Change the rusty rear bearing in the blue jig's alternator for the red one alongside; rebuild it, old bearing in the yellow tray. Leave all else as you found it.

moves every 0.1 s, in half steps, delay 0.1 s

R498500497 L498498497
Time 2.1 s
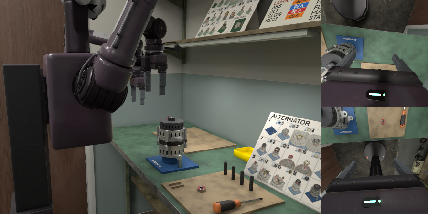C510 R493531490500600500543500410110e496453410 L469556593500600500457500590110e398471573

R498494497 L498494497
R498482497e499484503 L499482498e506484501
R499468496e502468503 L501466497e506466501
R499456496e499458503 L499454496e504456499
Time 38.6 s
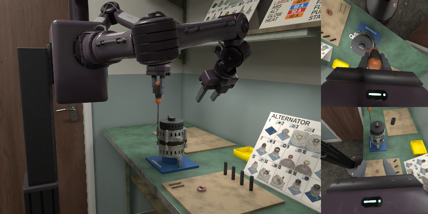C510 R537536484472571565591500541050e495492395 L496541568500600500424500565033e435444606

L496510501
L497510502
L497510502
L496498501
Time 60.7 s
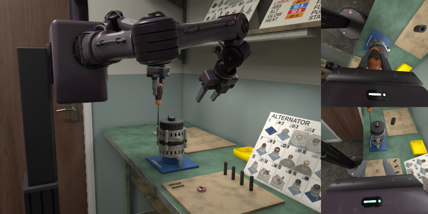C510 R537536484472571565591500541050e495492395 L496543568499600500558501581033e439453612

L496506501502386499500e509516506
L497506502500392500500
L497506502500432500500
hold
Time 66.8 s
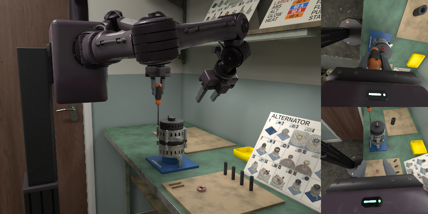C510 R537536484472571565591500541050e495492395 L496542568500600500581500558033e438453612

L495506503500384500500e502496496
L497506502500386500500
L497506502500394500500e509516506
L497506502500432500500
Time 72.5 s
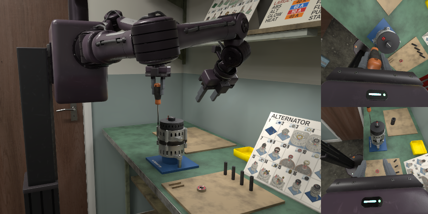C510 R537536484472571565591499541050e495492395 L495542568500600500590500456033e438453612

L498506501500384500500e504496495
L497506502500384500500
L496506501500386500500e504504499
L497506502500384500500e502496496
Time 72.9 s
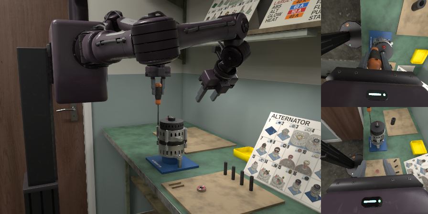C510 R537536484472571565591500541050e495492395 L495542568500600500587500549033e439453613

L497506502500384500500
L496506501500384500500e507510503
L497506502500386500500e502498496
L497506502500394500500
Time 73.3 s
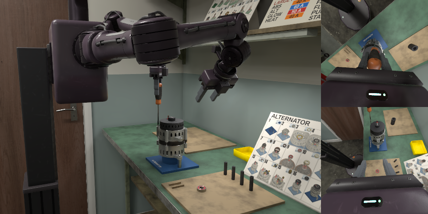C510 R537536484472571565591500541050e495492395 L496542568500600500519500598033e439453613

L496506501500432500500
Le504502499
hold
hold
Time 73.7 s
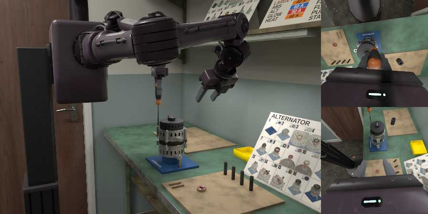C510 R537536484472571565591499541050e495492395 L496542568500600500479500598033e439453613

L494496502500506500500
L497488502500512500500
L497484502500524500500
L496486501500540500500
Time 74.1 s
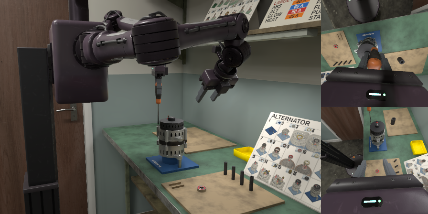C510 R537536484471571565591500541050e495492395 L496541568500600500485500599033e438453612

L494492499500570500500e498486489
L496496501500596500500e498482487
L497498502500606500500
L497500502500608500500e498484487
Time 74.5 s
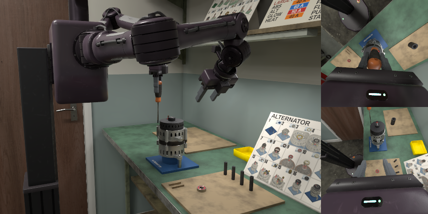C510 R537536484472571565591499541050e495492395 L495540568500600500533500594033e437450611

L497500502500608500500
L497498499500608500500e499482484
L496498501500608500500
L496498501500608500500e497482485
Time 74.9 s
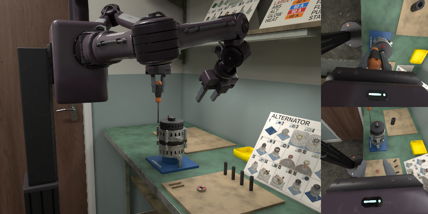C510 R537536484471571565591500541050e495492395 L496540568500600500592500540033e436446608

L496498501499608498500
L497500502499610498500e497480482
L497500502500610500500
L497498502500608500500e504498495
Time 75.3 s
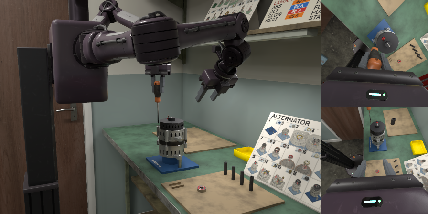C510 R537536484472571565591499541050e495492395 L495540568500600500587500450033e434442605

L498498501499608498500
L498498501499608498500e504506502
L497498502502610499500
L496498501500608500500e506502498
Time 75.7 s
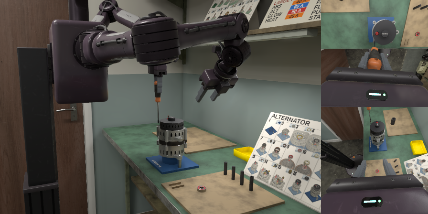C510 R537536484472571565591500541050e495492395 L496540568500600500522500403033e434441605

L496498501500608500500
L496500501500608500500e503500498
L497498502500610500500e507506503
L498498501500610500500
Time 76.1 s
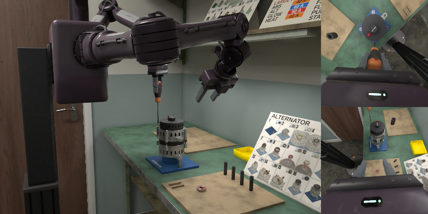C510 R537536484472571565591500541050e495492395 L495540568500600500452500412033e434441604

L498498501500610500500e506502501
L496500501500600500500
L496500501498562501500
L496498501500522500500
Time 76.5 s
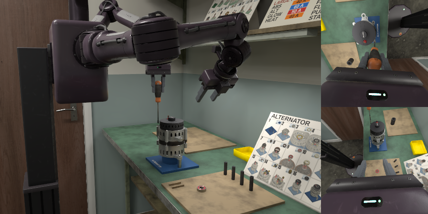C510 R537536484471571565591500541050e495492395 L496540568500600500402500479033e434441604

hold
hold
L497506502
L497512502
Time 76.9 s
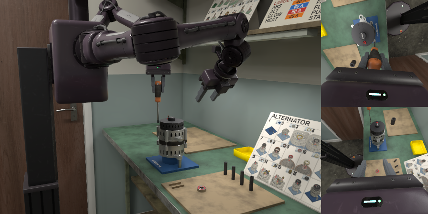C510 R537536484472571565591500541050e495492395 L496540568500600500401500483033e434441604

L498512501
L498510501500494500500
L497508502500454500500
L496506501499410498500
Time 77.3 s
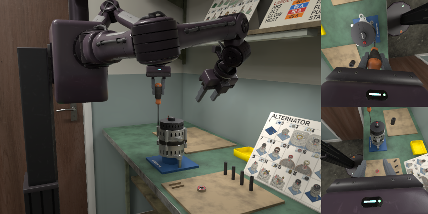C510 R537536484472571565591500541050e495492395 L496542568500600500403500477033e435442604

L495506503499388498500
L497506502499384498500e509524516
L497506502497384499500
L496506501500386500500
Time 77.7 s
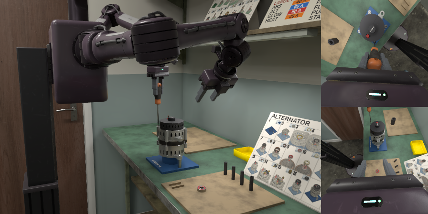C510 R537536484472571565591500541050e495492395 L496542568500600500451500413033e436446608

L496506501500386500500e511520512
L496506501499384498500
L496506501499384498500
L497506499499384498500e511520509
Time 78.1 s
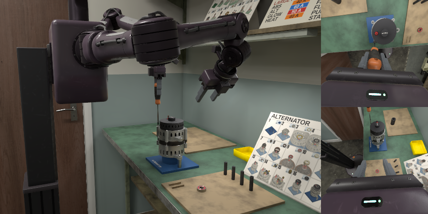C510 R537536484472571565591499541050e495492395 L495542568500600500534500406033e438450611

L498506501500384500500
L498506501500386500500e504504499
L497506502499386498500e499500498
L496506501501384497500
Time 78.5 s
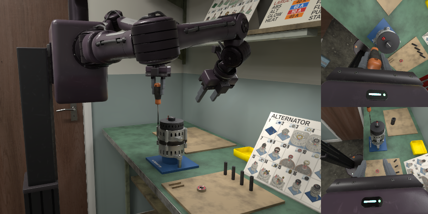C510 R537536484471571565591500541050e495492395 L496542568499600500594501465033e439453612

L497506502502384499500e504500499
L497506502500384500500e502496496
L497506502500384500500
L497506502500384500500e503500498
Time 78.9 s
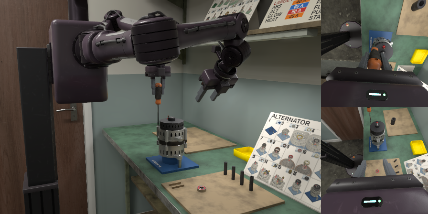C510 R537536484472571565591500541050e495492395 L495542568500600500587500549033e438452612

L497506502500386500500
L497506502500386500500e506512505
L495506503500384500500e504508502
L495506503500392500500e501496497
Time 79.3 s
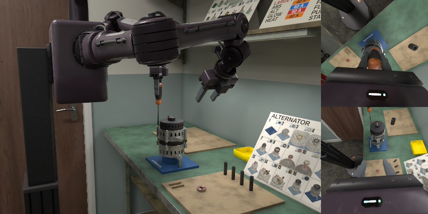C510 R537536484472571565591500541050e495492395 L496542568500600500519500598033e439454613

L494506502500432500500
L496506501500476500500
hold
hold
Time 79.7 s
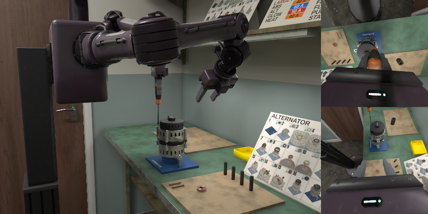C510 R537536484472571565591499541050e495492395 L496542568500600500479500598033e438453613

L495496503500506500500
L495488503500514500500
L496484501500524500500
L494486499500538500500
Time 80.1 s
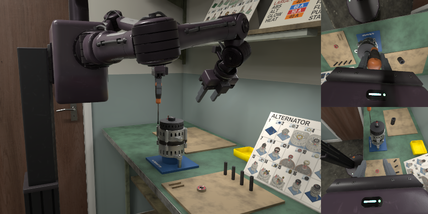C510 R537536484471571565591500541050e495492395 L496541568500600500486500599033e438453613

L496486501500558500500e496482488
L497486499500576500500e495478486
L496488498500592500500e497480485
L496490498500604500500e497482485
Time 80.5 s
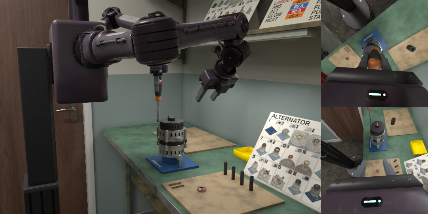C510 R537536484472571565591499541050e495492395 L495538567500600500534500594033e436449611

L492492496500608500500e495482486
L489494491500608500500e494480485
L485494486499608498500e493480483
L483492483500610500500e495480482
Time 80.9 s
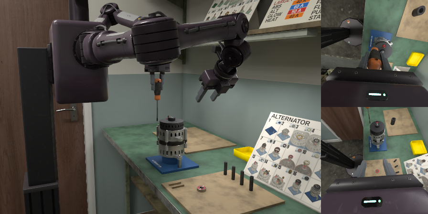C510 R537536484471571565591500541050e495492395 L494537566500600500592500540033e435445608

L484492477500610500500e498480480
L487496475500610500500e501480477
L492496471499610498500e505480475
L494496467499608498500e507480471
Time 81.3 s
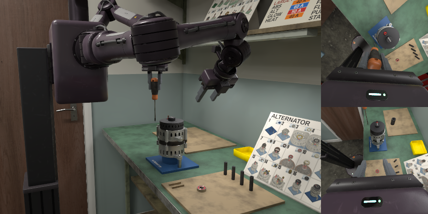C510 R537536484472571565591499541050e495492395 L492536561500600500595500468033e433440603

L499498467500608500500e511480466
L503500466500610500500e514482461
L511498466500610500500e516484460
L516500470499608498500e518484459
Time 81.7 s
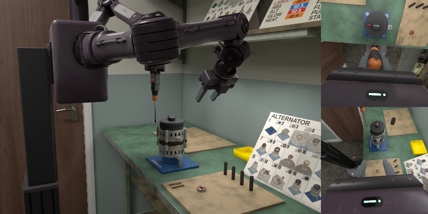C510 R537536484472571565591500541050e495492395 L493535553500600500530500405033e435436596

L519502475497608499500e518486459
L522500480498610501500e526498470
L523502484500610500500e525502473
L524504489499610498500e521500471
